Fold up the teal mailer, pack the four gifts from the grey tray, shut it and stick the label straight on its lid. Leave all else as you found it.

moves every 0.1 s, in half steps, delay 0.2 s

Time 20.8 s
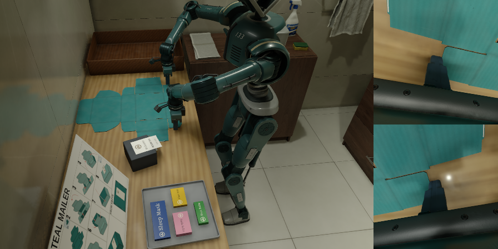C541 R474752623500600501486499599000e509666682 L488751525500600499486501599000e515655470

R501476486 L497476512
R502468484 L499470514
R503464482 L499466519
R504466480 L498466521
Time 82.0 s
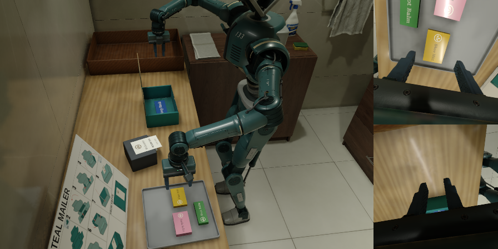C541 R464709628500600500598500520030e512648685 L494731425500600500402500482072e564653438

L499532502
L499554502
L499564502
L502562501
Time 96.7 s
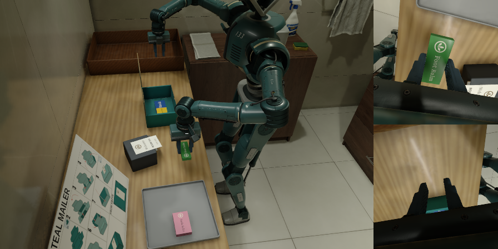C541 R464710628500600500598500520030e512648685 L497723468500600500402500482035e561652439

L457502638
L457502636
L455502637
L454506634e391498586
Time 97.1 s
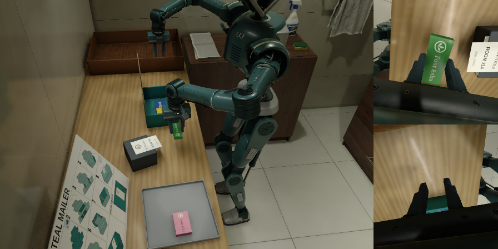C541 R464709628500600500598500520030e512648685 L488723497500600500402500481035e538650449

L452508634e401498592
L452510634
L455514626
L461520611
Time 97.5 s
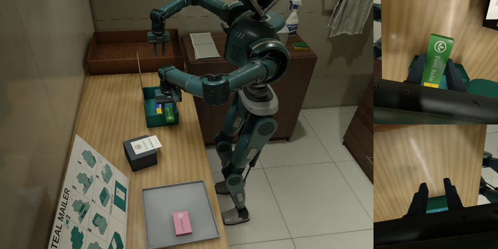C541 R464709628500600500598500520030e512648685 L479725525501600500402500481035e517650468

L473522580
L485522548
L493514519
hold
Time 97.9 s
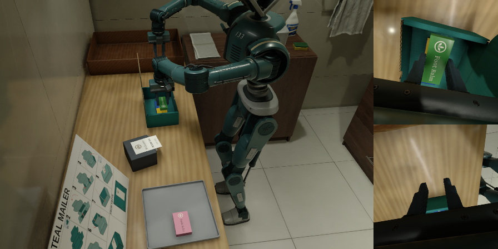C541 R464709628500600500598500520030e512648685 L472729546501600500402501481035e507654484

hold
hold
hold
hold
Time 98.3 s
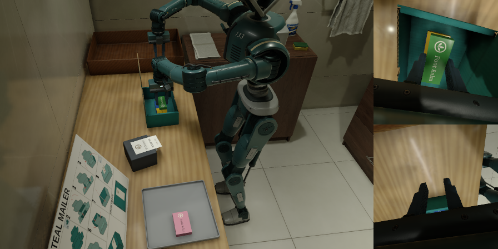C541 R464709628500600500598500520030e512648685 L471730547500600500402500481035e507654485

hold
L501498498
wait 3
L498514499
L498532499
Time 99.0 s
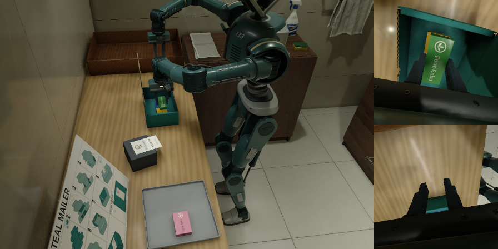C541 R464709628500600500598500520030e512648685 L471730547500600500402500481035e507654484

L500556500
L499566502
L500556500
L500534500500500500513
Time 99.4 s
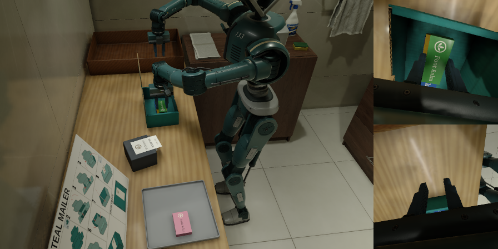C541 R464709628500600500598500520030e512648685 L471738547500600500402500481035e507658485

L500514500
hold
hold
L500494500
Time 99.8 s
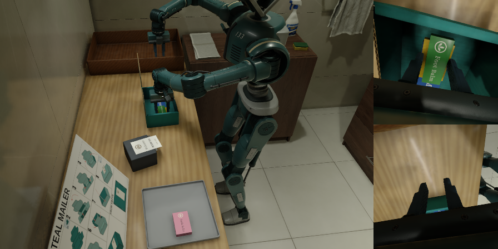C541 R464709628500600500598500520030e512648685 L471744547500600500402500481048e506662487

L500476500
L501452498500500500527
L502428490e505454481
L508418475
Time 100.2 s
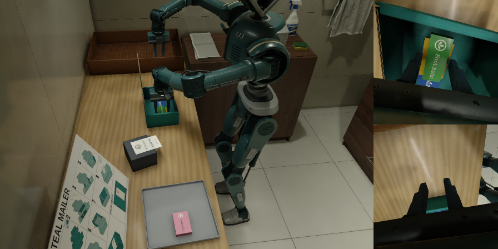C541 R464709628500600500598500520030e512648685 L471740547500600500402500481050e507660486

L517434436
L528460397
L533478371
L536486364
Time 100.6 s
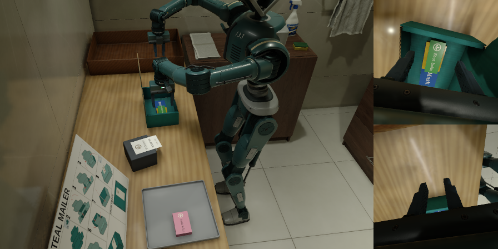C541 R464709628500600500598500520030e512647685 L473727538500600500402500481075e510652479

L534488363e591490405
L534490363e595492417
L531494360e597498428
L530498359e597506439
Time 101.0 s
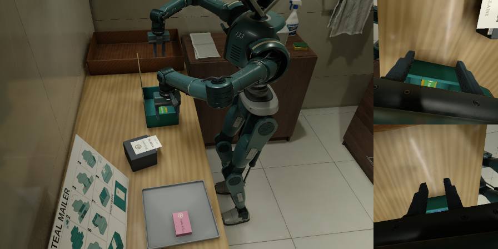C541 R464709628500600500598500520030e512647685 L481724510500600501402500481075e526650457

L529500361e598508448
L529500361e591510460
L527502360e585510469
L526502362e578512477
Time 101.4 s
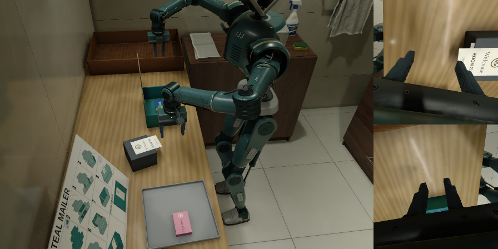C541 R464709628500600500598500520030e512647685 L488723477500600501402500481075e552651442

L522506362e560510485
L518512367e542510491
L513514370e526506495
L513514370
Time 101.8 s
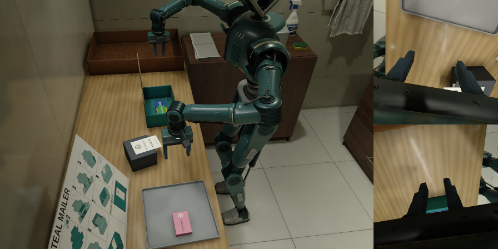C541 R464709628500600500598500520030e512648685 L493724448500600501402500481075e565653438

L511516369
L511516369
L510516371
L510516375
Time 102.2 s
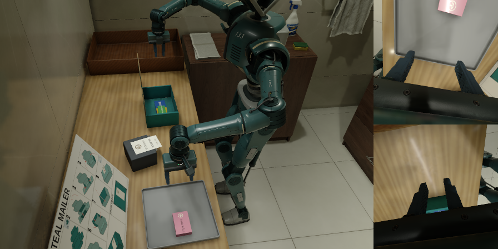C541 R464709628500600500598500520030e512647685 L495727424500600501402501481075e566654438

L508512398
L503508426
L500504461
hold
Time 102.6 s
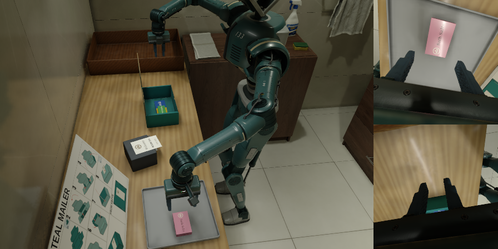C541 R464709628500600500598500520030e512647685 L498730399500600501402501481075e557657440

hold
hold
hold
hold
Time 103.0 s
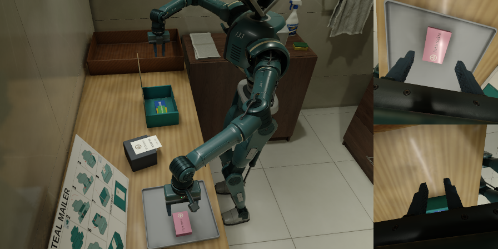C541 R464709628500600500598500520030e512647685 L498730397500600500402500481075e556658441

L501518498
L501536498
L500556500
L498566499
L501564498
